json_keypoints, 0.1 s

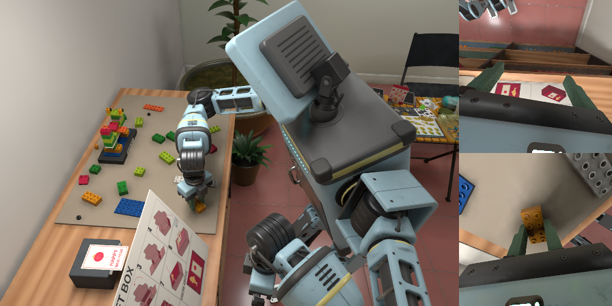R 418 -118 34, -1 1 -100, -87 -49 0, 30. L 341 297 205, 0 -1 -100, 49 87 0, 110. Base. Camera 515 627 963, -20 -71 -68, -97 26 1
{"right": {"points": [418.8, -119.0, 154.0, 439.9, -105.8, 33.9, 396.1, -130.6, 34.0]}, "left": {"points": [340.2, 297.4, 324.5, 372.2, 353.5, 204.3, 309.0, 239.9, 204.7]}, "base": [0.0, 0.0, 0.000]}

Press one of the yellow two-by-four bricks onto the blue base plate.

{"right": {"points": [433.6, -121.0, 170.0, 450.9, -111.0, 49.9, 414.8, -129.0, 50.0]}, "left": {"points": [340.2, 297.4, 324.6, 372.2, 353.5, 204.4, 309.0, 240.0, 204.8]}}
